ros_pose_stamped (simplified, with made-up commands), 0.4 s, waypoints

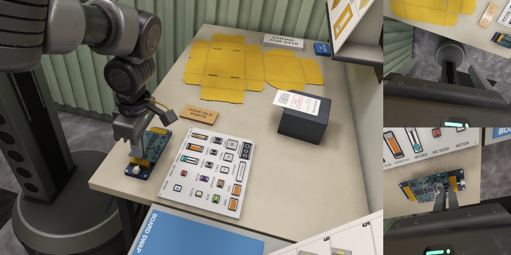R 433 -259 41, 0 0 -100, -8 -100 0, 8. L 362 136 308, 0 0 -100, 0 -100 0, 110. Base. Camera 637 -710 530, -14 75 -65, 98 21 4
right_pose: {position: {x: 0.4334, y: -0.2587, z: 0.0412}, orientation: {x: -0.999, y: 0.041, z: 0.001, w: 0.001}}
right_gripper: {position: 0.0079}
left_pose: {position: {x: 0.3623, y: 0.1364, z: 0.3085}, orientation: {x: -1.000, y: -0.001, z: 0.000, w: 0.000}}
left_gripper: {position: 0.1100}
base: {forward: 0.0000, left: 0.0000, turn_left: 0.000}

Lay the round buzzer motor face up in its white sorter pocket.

right_pose: {position: {x: 0.4510, y: -0.2687, z: 0.0495}, orientation: {x: -0.999, y: 0.041, z: 0.001, w: 0.001}}
right_gripper: {position: 0.0000}
left_pose: {position: {x: 0.3622, y: 0.1364, z: 0.3084}, orientation: {x: -1.000, y: -0.001, z: 0.000, w: 0.000}}
base: {forward: 0.0000, left: 0.0000, turn_left: 0.001}
